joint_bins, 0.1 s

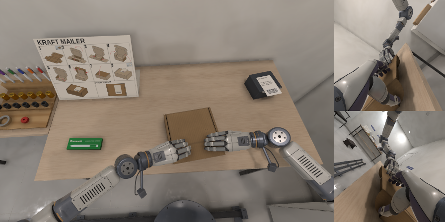R joints 12 45 -31 102 115 -58 -98, 429 -113 58, 21 58 -79, -18 81 55, 80, tips 15 0 124, 21 94 125, 4 95 125, -12 95 121, -27 93 107. L joints 19 51 -55 116 101 -20 -78, 409 41 58, 35 -51 -79, -3 84 -55, 78, tips 15 1 124, 21 -92 125, 4 -93 125, -12 -88 121, -28 -88 110. Torso joints 723. Base. Camera 253 86 728, 47 -1 -88, -5 -100 -2

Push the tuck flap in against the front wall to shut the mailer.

128 127 128 127 128 128 127 211 128 128 128 128 128 128 128 128 128 128 128 128 128 128 128 128 127 128 128 127 128 128 205 128 128 128 128 128 128 128 128 128 128 128 128 128 128 128 128 128 128 128
